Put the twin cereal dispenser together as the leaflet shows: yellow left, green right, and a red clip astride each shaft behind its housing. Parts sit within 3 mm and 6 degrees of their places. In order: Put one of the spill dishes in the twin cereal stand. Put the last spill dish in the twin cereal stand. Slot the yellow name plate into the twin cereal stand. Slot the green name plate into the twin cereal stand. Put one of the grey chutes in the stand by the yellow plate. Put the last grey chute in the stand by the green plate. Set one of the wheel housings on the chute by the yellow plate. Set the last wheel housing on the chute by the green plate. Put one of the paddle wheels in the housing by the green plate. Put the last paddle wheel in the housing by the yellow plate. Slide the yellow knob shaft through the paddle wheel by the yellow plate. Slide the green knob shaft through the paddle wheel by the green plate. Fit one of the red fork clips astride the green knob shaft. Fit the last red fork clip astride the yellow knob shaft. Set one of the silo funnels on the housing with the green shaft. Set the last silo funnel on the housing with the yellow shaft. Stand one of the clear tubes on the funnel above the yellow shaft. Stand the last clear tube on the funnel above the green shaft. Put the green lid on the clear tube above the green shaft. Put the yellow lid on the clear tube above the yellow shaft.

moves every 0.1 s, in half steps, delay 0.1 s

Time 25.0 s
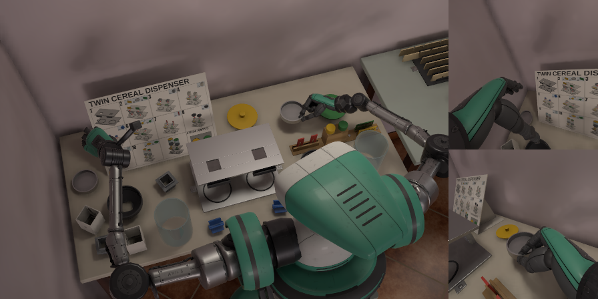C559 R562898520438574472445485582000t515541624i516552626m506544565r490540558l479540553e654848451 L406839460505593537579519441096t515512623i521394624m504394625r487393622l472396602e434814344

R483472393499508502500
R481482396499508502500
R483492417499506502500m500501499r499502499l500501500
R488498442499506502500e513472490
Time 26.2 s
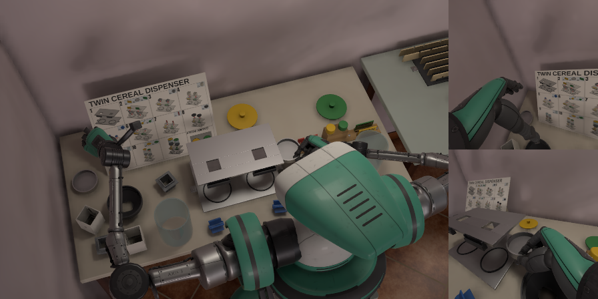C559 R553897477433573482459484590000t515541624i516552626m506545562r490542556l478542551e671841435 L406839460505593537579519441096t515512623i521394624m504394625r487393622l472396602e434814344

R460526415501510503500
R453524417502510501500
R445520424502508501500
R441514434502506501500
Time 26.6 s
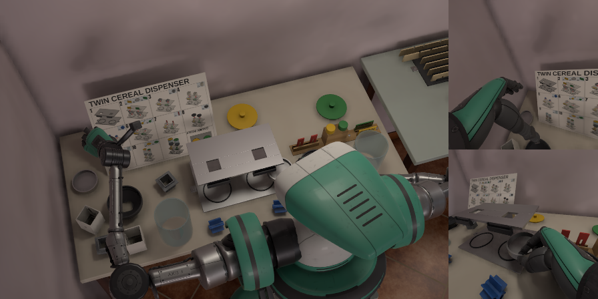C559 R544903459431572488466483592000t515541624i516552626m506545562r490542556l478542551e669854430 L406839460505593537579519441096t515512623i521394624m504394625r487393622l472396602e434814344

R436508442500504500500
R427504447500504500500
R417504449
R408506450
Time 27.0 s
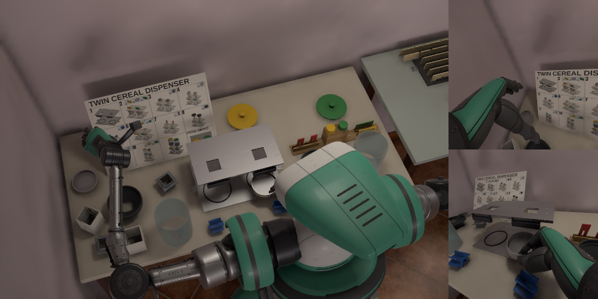C559 R529905447431571491469482594000t515541624i516552626m506545562r490542556l478542551e658871429 L406839460505593537579519441096t515512623i521394624m504394625r487393622l472396602e434814344

R402512460501502498500e397574497
R400516474e392562499
R403516493500504500500e395546501
R407514510500504500500
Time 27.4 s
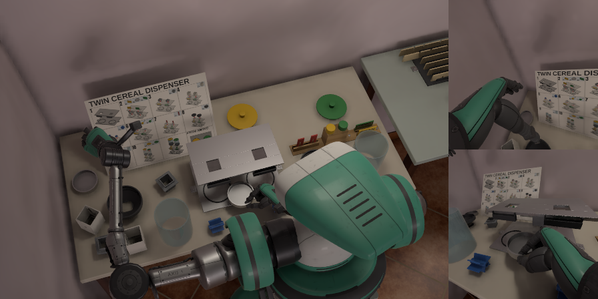C559 R508908440431572492470483594000t515541624i516552626m506545562r490542556l478542551e636887427 L406839460505593537579519441096t515512623i521394624m504394625r487393622l472396602e434814344

R425510522500504500500
R448512530
R469512532
R480510533t505524489r500501500
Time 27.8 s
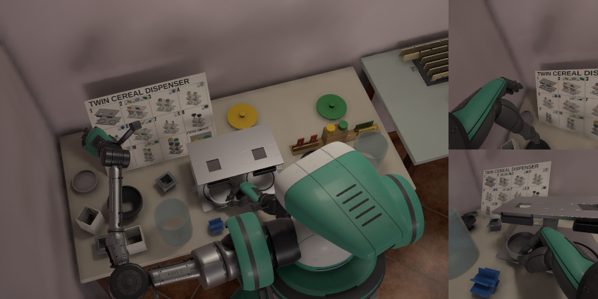C559 R493911445431572493473483595000t515541624i516552626m506545562r490542556l478542551e619892428 L405839460505593537579519441096t515512623i521394624m504394625r487393622l472396602e434814344

R489506521
R497502507
hold
hold
hold
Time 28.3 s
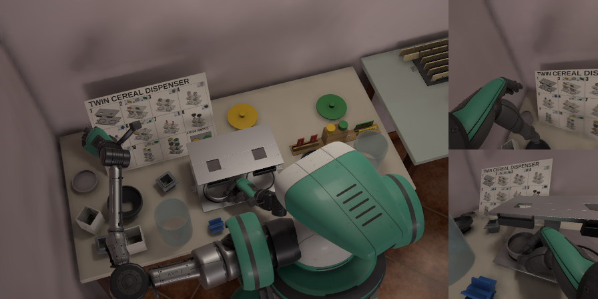C559 R491912448431572493473483595000t515541624i516552626m506545562r490543556l478542551e617892429 L406839460505593537579519441096t515512623i521394624m504394625r487393622l472396602e434814344

R499500502498502499500
R498500504496502498500
R498500504494500498500
R498500506494500498500e496492514
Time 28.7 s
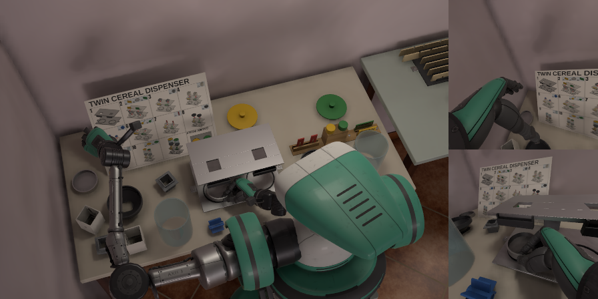C559 R491912449432573492473485595000t515541624i516552626m506545562r490543556l478542551e616892429 L406839460505593537579519441096t515512623i521394624m504394625r487393622l472396602e434814344

R498500506494500498500e496494514
R498500504494500498500
R498502504494500498500
R498504504496500498500
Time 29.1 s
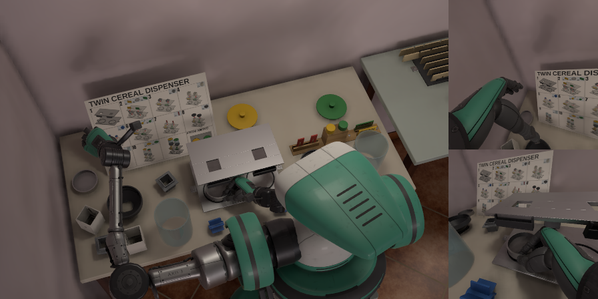C559 R491913449433573489473490596000t515541624i516552626m506545562r490543556l478542551e615891432 L406839460505593537579519441096t515512623i521394624m504394625r487393622l472396602e434814344

R500506504
R498506504
R498508504503500503500
R499510502507500505500
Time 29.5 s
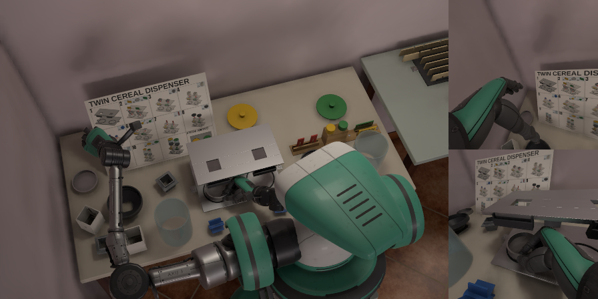C559 R490914450433573488473491596000t515541624i516552626m506545562r490543556l478542551e615891432 L406839460505593537579519441096t515512623i521394624m504394625r487393622l472396602e434814344

R502510501508500506500
R503510499508500506500
R502510496507500503500
R502504496506500502500
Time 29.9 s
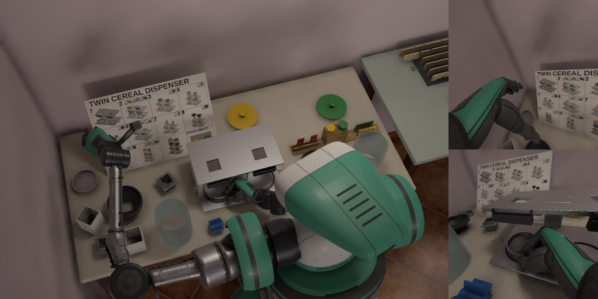C559 R490916451430571492473484595000t515542624i516552626m506545562r490543556l478542551e616892430 L406839460505593537579519441096t515512623i521394624m504394625r487393622l472396602e434814344

hold
hold
hold
hold
hold
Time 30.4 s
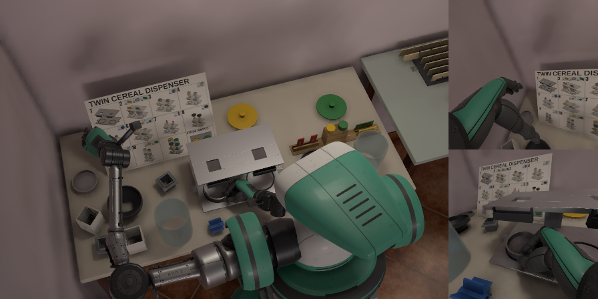C559 R490917450430571493473483595000t515542624i516552626m506545562r490543556l478542551e616892429 L406839460505593537579519441096t515512623i521394624m504394625r487393622l472396602e434814344

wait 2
Rt503514494i503484493
Rt500502499i500497499
Rt500499500i500501500
Rt500499500i500501500
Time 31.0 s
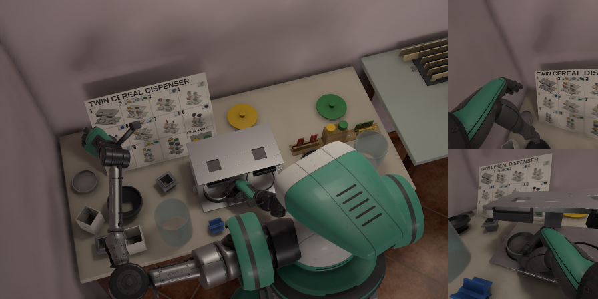C559 R490917450430571493473483595000t515541624i516553626m506545562r490543556l478542551e616892429 L406839460505593537579519441096t515512623i521394624m504394625r487393622l472396602e434814344

Rt500498500i500501500
Rt501498500i500501500
Rt501492500i499508499m500499503r500498502l500499502
Ri499510498m500499504r500498504
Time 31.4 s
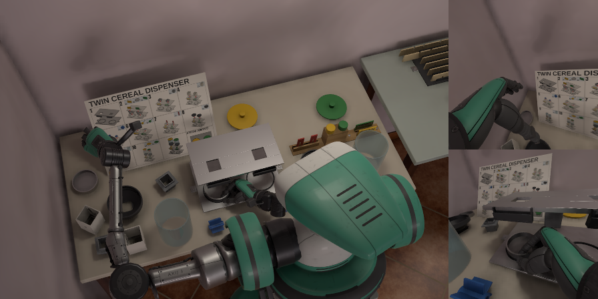C559 R490917450430571493473483595000t515538624i516556626m506545563r490543556l478542551e616892429 L406839460505593537579519441096t515512623i521394624m504394625r487393622l472396602e434814344

Ri499507499m500499508r500498507l501498505
Ri500502500m500500505l500499504
Ri500499501m500500504l500500503
Rm500500502r500500502l500500502
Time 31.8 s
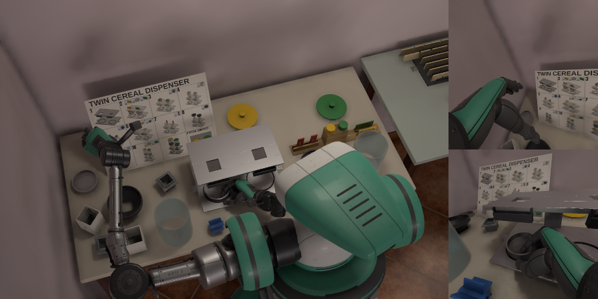C559 R490917450430571493473483595007t515532624i515564625m506544570r490541563l478540556e616892429 L406839460505593537579519441096t515512623i521394624m504394625r487393622l472396602e434814344

Rm500500502r500500502
Rm500500502r500500502
R501494498m500500502l501500501
R502482496m500500502
R507472488
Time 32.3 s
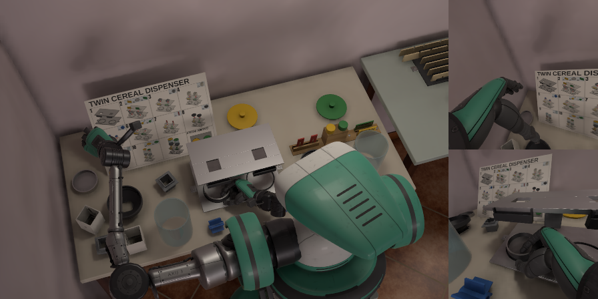C559 R490916450430571493473483595006t515531624i515563626m507544573r490541565l478540558e616892429 L406839460505593537579519441096t515512623i521394624m504394625r487393622l472396602e434814344

R516474474l500499501e512498498
R522480459e518500493
R524484454
R526484455
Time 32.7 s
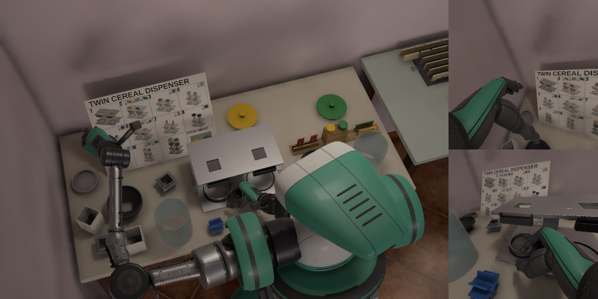C559 R494911444430571493473483595006t515531624i515563626m507544574r490541566l478539559e619892428 L406839460505593537579519441096t515512623i521394624m504394625r487393622l472396602e434814344

R526480455498500499500
R527468462499500497500
R527440479499498493500e504494511
R529416504501496487500e494486534
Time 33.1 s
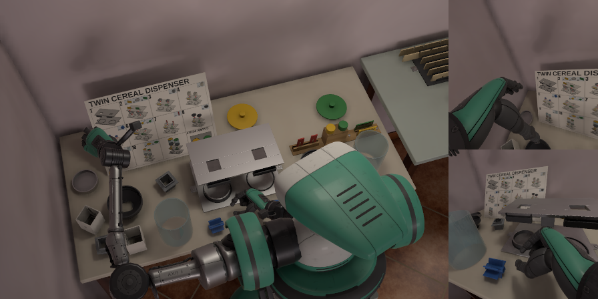C559 R500905435431572493473484595006t515531624i515563626m507544574r490541566l478539559e623893424 L406839460505593537579519441096t515512623i521394624m504394625r487393622l472396602e434814344

R534406528501496483500e489478552
R540412548500494480500
R550428565501492478500
R559444575502492479500
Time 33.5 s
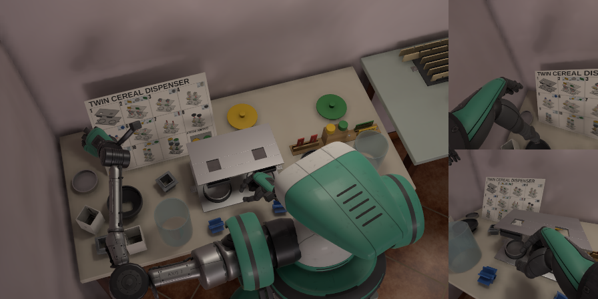C559 R508886442441580491468487594006t515531624i515563626m507544574r490541566l478539559e622889433 L405839460505593537579519441096t515512623i521394624m504394625r487393622l472396602e434814344

R566460579502492479500
R572474581504492480500
R575482580504490480500e570446530
R578488577503490482500e573442523
